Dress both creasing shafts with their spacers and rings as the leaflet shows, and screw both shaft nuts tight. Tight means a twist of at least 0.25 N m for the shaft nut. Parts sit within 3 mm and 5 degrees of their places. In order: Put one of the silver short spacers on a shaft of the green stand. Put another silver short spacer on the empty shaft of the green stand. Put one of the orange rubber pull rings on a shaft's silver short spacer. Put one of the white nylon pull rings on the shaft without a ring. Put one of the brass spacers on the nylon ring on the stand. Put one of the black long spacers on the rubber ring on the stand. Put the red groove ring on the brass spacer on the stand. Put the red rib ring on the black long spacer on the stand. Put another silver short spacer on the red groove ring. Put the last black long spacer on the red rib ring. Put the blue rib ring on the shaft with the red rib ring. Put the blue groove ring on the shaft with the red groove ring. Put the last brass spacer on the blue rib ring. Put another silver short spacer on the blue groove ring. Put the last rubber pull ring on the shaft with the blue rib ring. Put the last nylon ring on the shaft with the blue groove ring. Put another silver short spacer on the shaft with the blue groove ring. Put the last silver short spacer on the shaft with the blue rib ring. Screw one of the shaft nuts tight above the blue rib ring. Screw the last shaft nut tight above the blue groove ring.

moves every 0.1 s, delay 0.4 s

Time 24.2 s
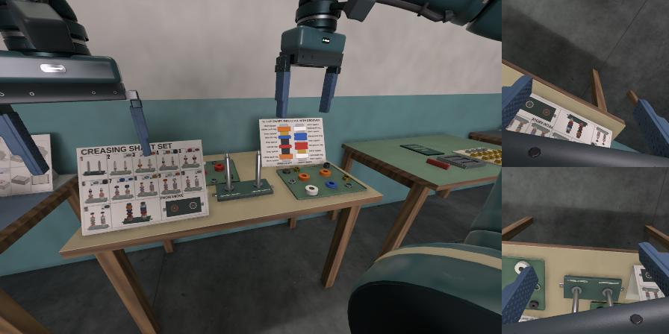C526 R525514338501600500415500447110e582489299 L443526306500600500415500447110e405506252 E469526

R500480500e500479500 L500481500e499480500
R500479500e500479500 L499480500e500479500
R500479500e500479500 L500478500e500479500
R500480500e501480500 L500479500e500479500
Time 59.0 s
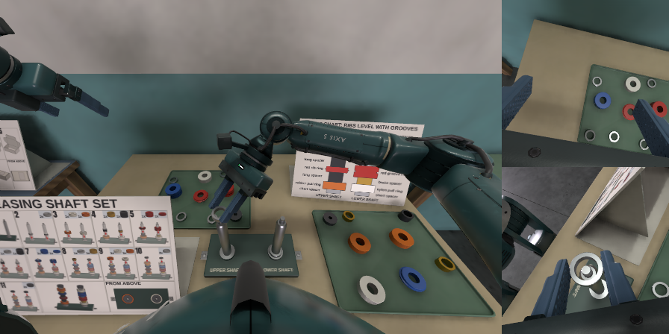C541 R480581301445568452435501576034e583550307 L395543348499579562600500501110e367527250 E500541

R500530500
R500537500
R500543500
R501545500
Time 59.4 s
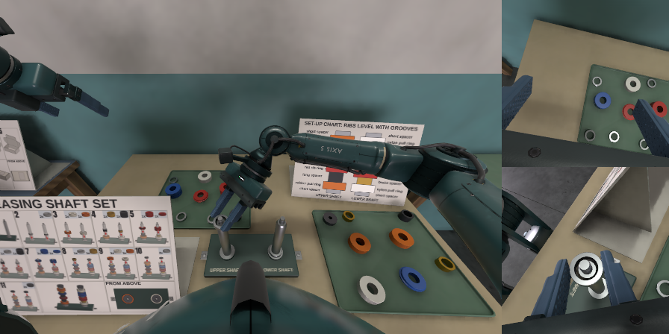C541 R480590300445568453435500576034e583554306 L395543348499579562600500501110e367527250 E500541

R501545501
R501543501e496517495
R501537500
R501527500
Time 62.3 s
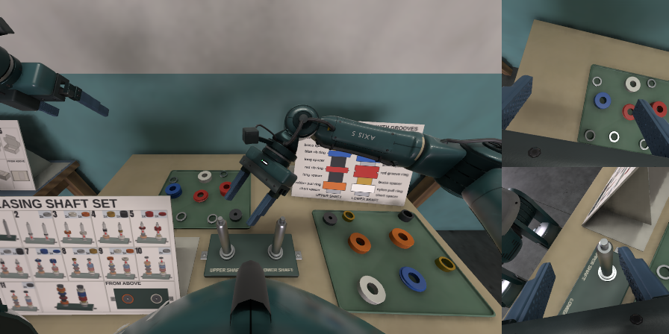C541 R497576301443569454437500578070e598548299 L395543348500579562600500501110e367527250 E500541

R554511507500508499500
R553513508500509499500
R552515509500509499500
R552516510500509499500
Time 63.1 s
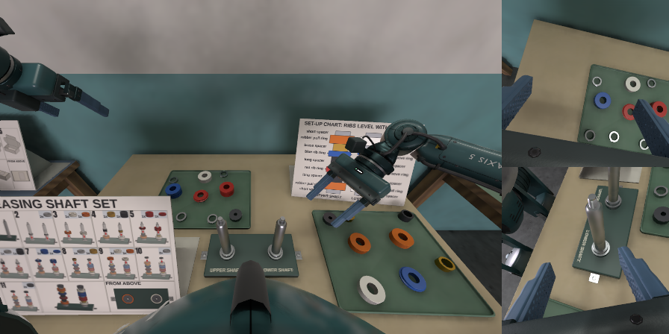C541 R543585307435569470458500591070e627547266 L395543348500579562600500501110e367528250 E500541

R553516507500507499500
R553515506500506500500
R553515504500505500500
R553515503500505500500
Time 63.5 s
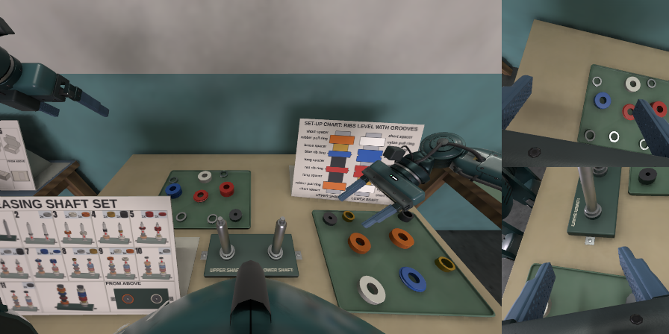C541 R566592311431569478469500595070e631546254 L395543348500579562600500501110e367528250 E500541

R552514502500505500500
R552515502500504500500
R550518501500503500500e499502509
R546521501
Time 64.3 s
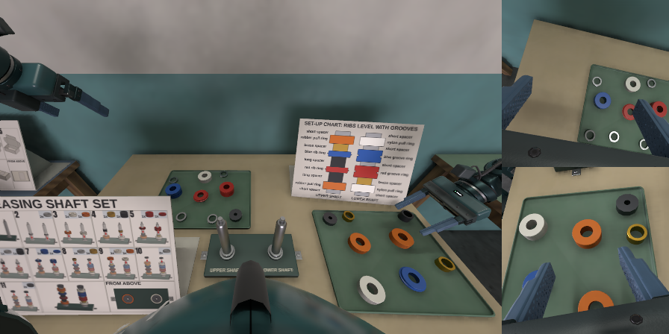C541 R611606315428568488482499598070e632547252 L395543348500579562600500501110e367528250 E500541

hold
hold
hold
R497513501
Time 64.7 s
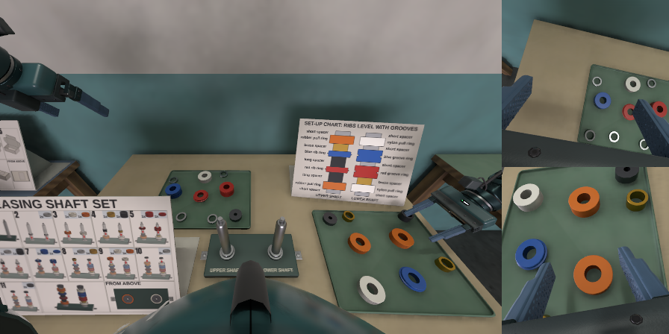C541 R618614315428568487482500598070e630551257 L395543348499579562600500501110e367528250 E500541

R494526501
R494532501
R496531500
R498524500
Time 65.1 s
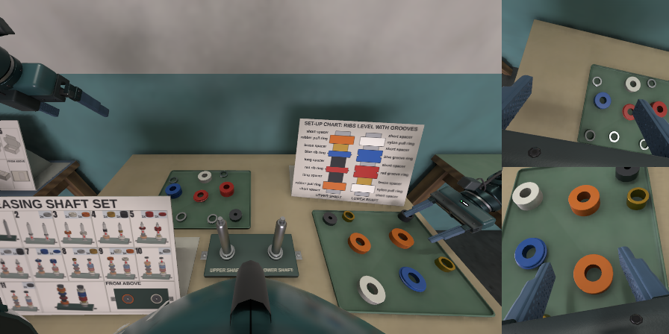C541 R617616315428568487482500598070e630551258 L395543348499579562600500501110e367528250 E500541

R499517500
R500510500
R500505500
R500502500
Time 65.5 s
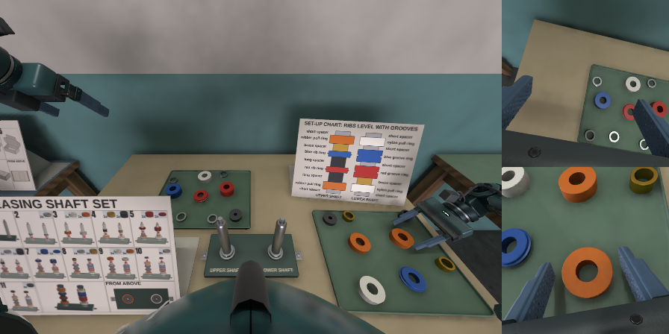C541 R615629315428568486482500598070e627557261 L395543348499579562600500501110e367528250 E500541

hold
hold
R500499500500500500476
hold
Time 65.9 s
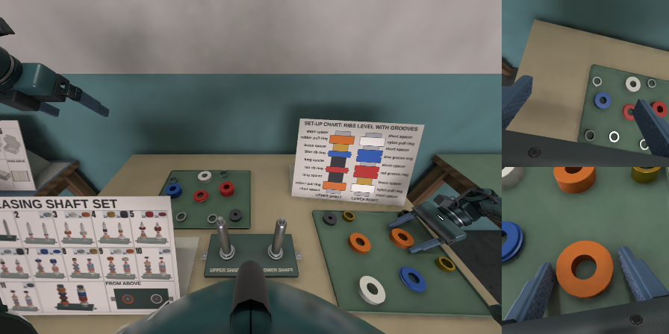C541 R615632315428568487482500598070e626558262 L395543348499579562600500501110e367528250 E500541

hold
hold
R500499500
R500491500
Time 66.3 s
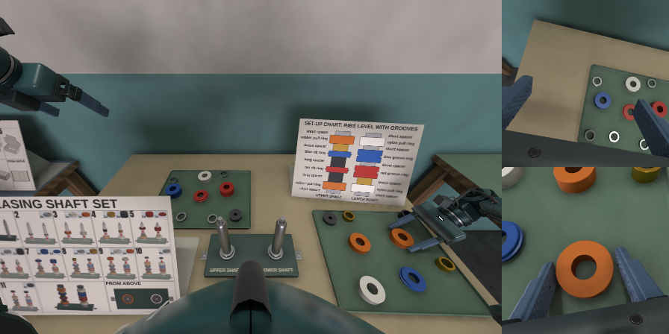C541 R615632315428568487482500598056e627558262 L395543348499579562600500501110e367528250 E500541

R501482500
R503473500
R504469501
R505470501
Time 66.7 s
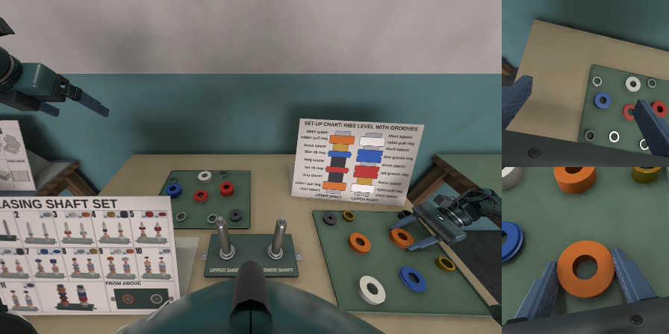C541 R615630315428568487482500598056e627558262 L395543348499579561600500501110e367528250 E500541

R505474501
R503485500
R501495500
hold
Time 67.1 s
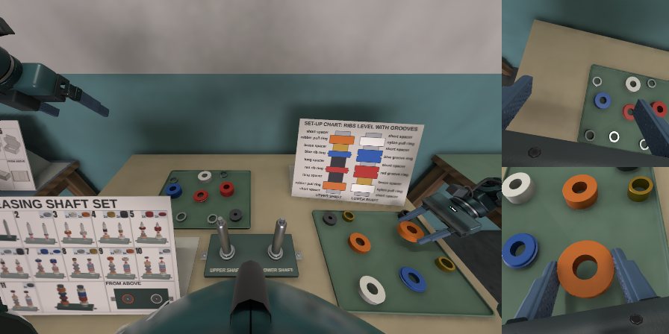C541 R617618315428569487482500598056e629552258 L395543348499579562600500501110e367528250 E500541

hold
R488491502
R475482503
R464476504
R457476504500501500500
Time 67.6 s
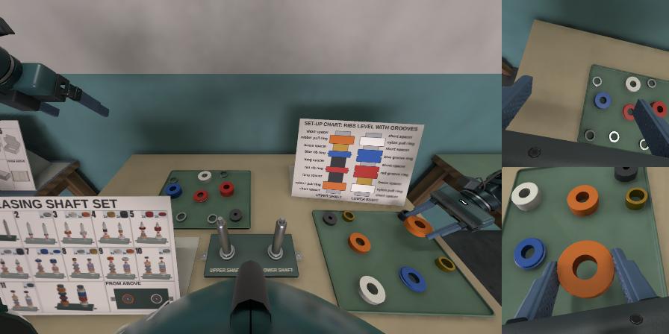C541 R618614315428568487482500598056e630551257 L395543348499579562600500501110e367528250 E500541

R454476504
R453476504501500499500
R453477504501498499500
R452478503500497500500
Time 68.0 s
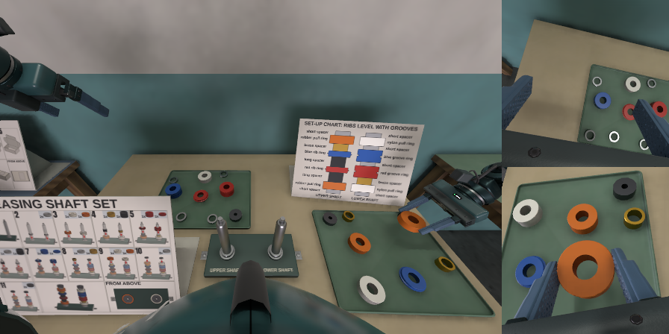C541 R606606316429569487482500598056e632547252 L395543348499579562600500501110e367528250 E500541

R452478502500496500500e498497512
R452478501500496499500
R452478501500495499500
R451480500500494500500
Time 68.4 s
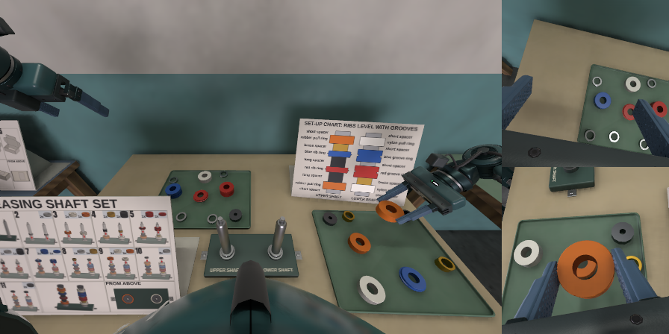C541 R586596318430570486480500598056e632546252 L395543348499579562600500501110e367528250 E500541

R452481499500494500500
R452481497500494500500
R451482494500492500500
R451484492500491501500e485497531
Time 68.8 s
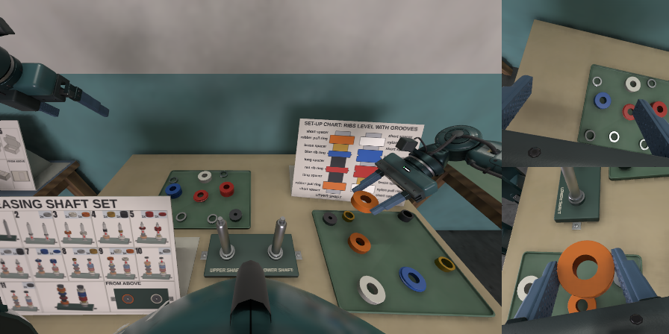C541 R564587318433571481473500596056e630545260 L395543348499579562600500501110e367528250 E500541

R450486490500491501500
R450488488500491501500
R450492486500490502500
R450494486500490502500
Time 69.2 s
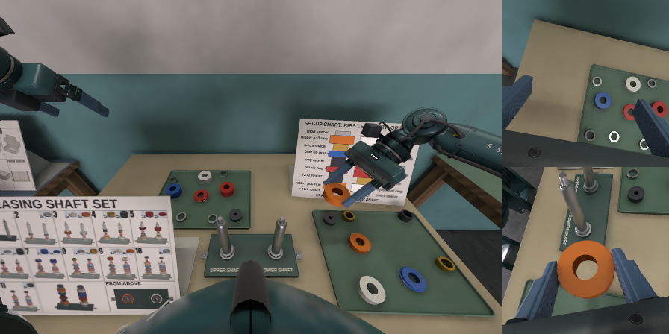C541 R543579315435572474463500593056e624545272 L395543348499579562600500501110e367528250 E500541

R449495487499491501500
R449496488499491501500
R449498489499492502500e461499532
R450500491499493502500
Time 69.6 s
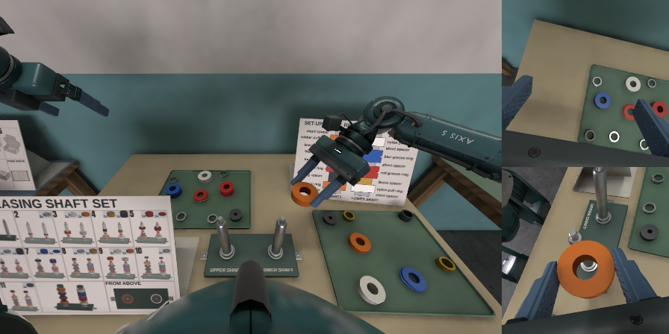C541 R522575310439571465450500587056e614546286 L395543348499579562600500501110e367527250 E500541

R451502492500494501500
R455506493500496501500
R465510494
R477514497
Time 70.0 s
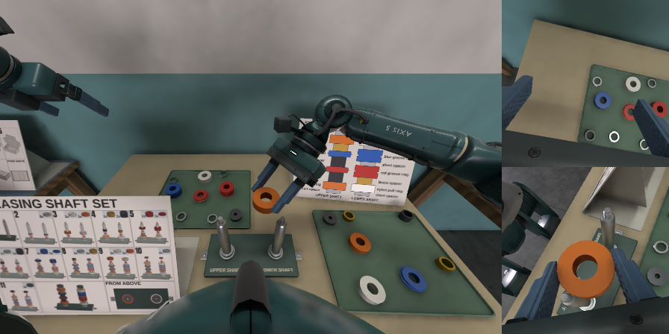C541 R500574304443569456439500579056e597546300 L396543348499579562600500501110e367527250 E500541

R489510499500500500500
hold
R500500500
hold
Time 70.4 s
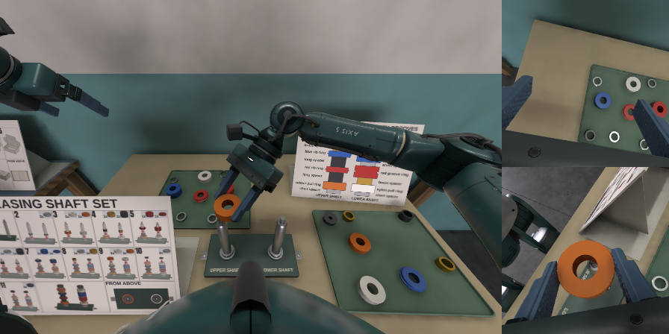C541 R482577301445568452435500576056e584549306 L396543348499579561600500501110e367527250 E500541

hold
R500506498
R499514497
R499518497
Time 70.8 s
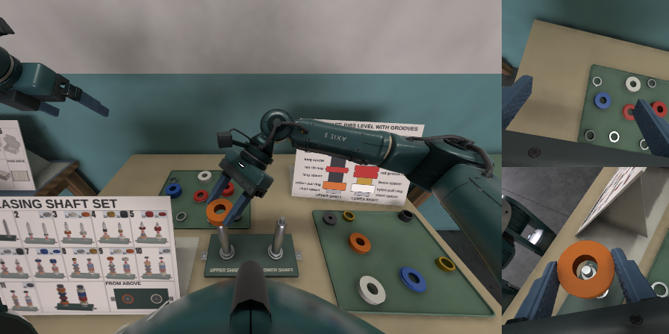C541 R480579301445568452435500576056e583549307 L396543348499579562600500501110e367527250 E500541

R499518498
R500521499
R500526500
R501535500e500514497
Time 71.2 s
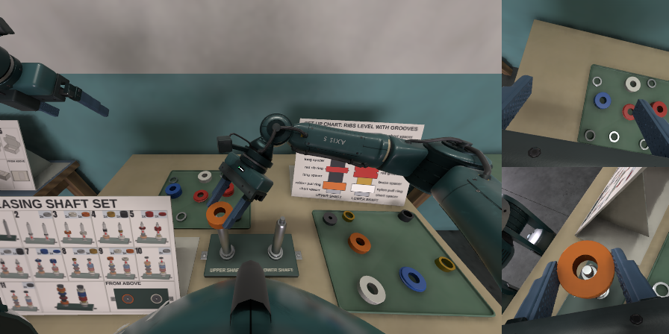C541 R480583300445568452435500576056e583552306 L395543348499579562600500501110e367527250 E500541

R501542500
R501544500
R501544500
R501541500
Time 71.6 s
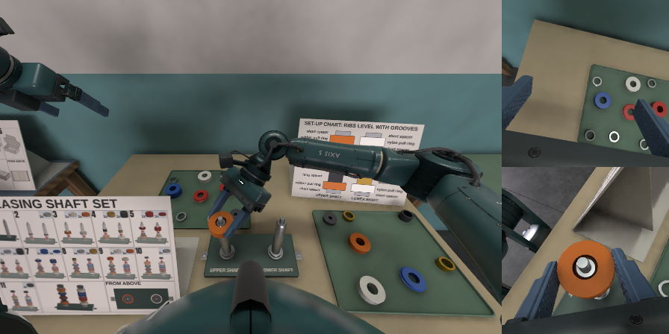C541 R480593300445568452435500576056e583557305 L395543348499579562600500501110e367528250 E500541

R501536500
R501527500
R501518500
R501509500
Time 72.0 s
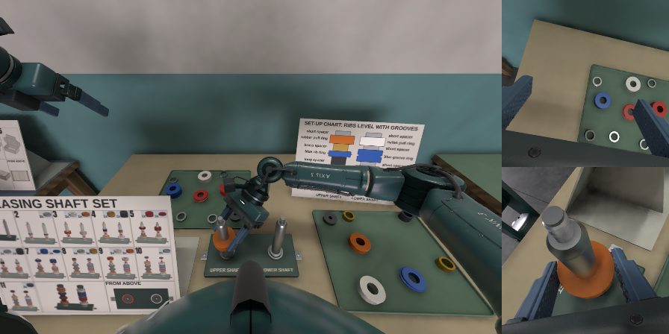C541 R480612300444568452435500576056e582566303 L395543348499579562600500501110e367527250 E500541

hold
hold
R501502500500500499515
R501502500500500499514
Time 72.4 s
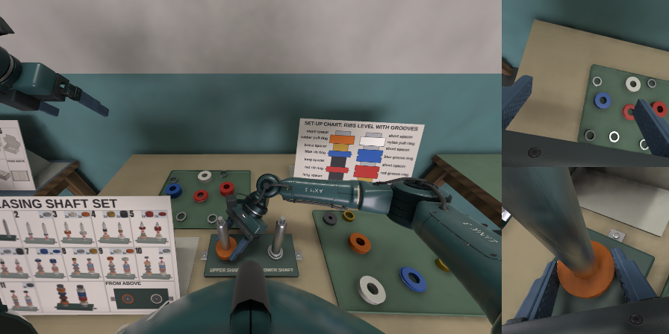C541 R480622300444568452435500576056e580571302 L395543348499579562600500501110e367527250 E500541

R500500500500500500500
hold
R500496500
R502483502
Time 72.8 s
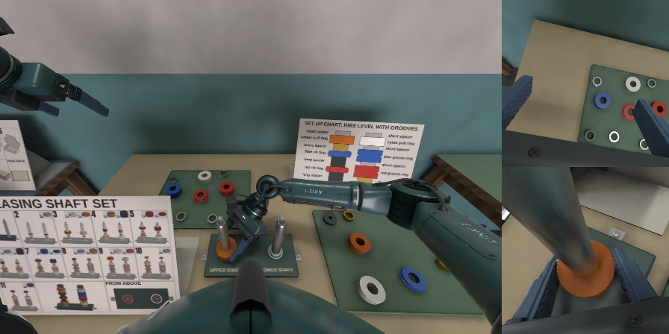C541 R480623300445568452435500576066e580571302 L396543348499579562600500501110e367527250 E500541

R503468503
R502455503e507477506
R501448501e506472507
R500445500e505471507
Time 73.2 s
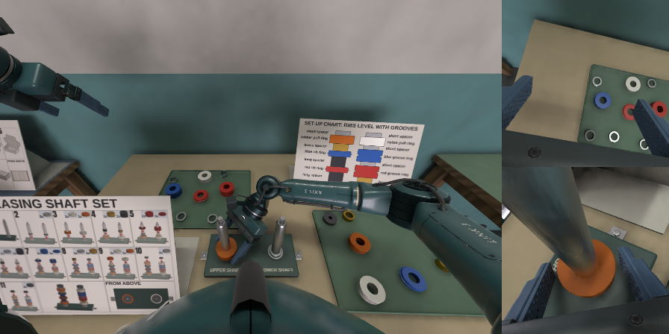C541 R480621300445568452435500576070e581569302 L395543348499579562600500501110e367527250 E500541

R500445500e503473506
R500445500e501474505
R503447499e503475503
R520460496499500501500e517483495
